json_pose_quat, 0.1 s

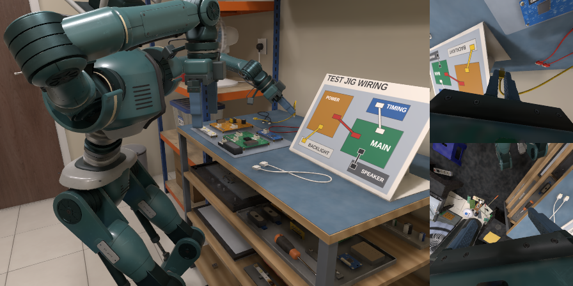R 357 -215 252, 0 0 -100, 0 100 0, 110. L 527 322 134, 71 1 -71, 0 100 1, 13. Base. Camera 552 -861 424, -25 91 -33, 97 25 -4
{"right": {"position": [0.357, -0.215, 0.252], "rotation": [0.001, 0.000, 1.000, 0.000], "gripper": 0.110}, "left": {"position": [0.527, 0.322, 0.134], "rotation": [0.383, 0.003, 0.924, 0.006], "gripper": 0.013}, "base": [0.000, 0.000, 0.000]}

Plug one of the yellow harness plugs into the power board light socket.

{"left": {"gripper": 0.000}, "base": [-0.002, -0.002, 0.011]}
